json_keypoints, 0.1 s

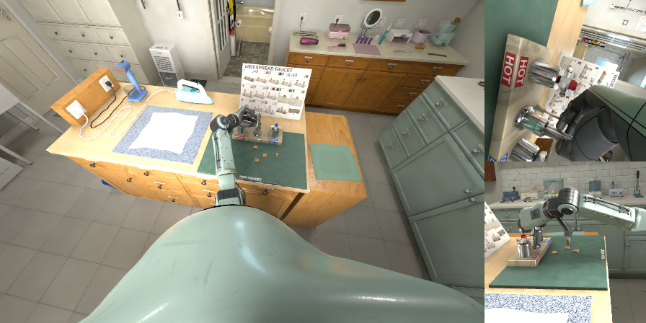R 754 -217 137, -5 -92 -39, 100 -2 -9, 12, tips 17 40 148, 31 71 149, 8 71 150, -14 52 67. Camera 100 -12 762, 55 -10 -83, -18 -98 0
{"arm": {"points": [760.5, -106.4, 183.4, 738.1, -216.5, 138.3, 770.3, -217.2, 135.4], "thumb": [16.7, 39.8, 148.1], "index": [31.5, 71.2, 149.1], "middle": [8.3, 71.4, 149.6], "ring": [-14.3, 52.3, 66.7]}}

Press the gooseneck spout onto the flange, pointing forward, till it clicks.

{"arm": {"points": [761.1, -109.1, 184.1, 744.5, -219.6, 139.2, 764.4, -220.1, 137.5], "thumb": [18.1, 46.0, 147.5], "index": [30.0, 68.7, 149.4], "middle": [8.2, 68.7, 148.9], "ring": [-14.2, 52.3, 66.7]}}
